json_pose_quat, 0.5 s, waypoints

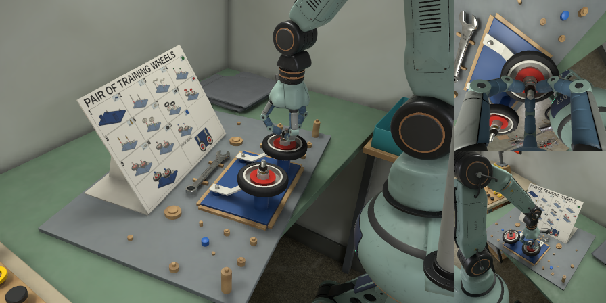R 271 -84 133, 0 0 -100, -100 -7 0, 21, tips 0 -18 132, 16 10 132, -16 9 133. Base. Camera 35 789 644, 35 -77 -53, -91 -42 0
{"arm": {"position": [0.271, -0.084, 0.133], "rotation": [0.000, -0.731, 0.682, -0.003], "gripper": 0.021, "thumb": [0.000, -0.018, 0.132], "index": [0.016, 0.010, 0.132], "middle": [-0.016, 0.009, 0.133]}, "base": [0.000, 0.000, 0.000]}

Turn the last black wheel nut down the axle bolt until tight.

{"arm": {"position": [0.271, -0.083, 0.133], "rotation": [0.001, -0.977, 0.214, -0.002], "gripper": 0.023, "thumb": [0.000, -0.019, 0.132], "middle": [-0.017, 0.009, 0.132]}}
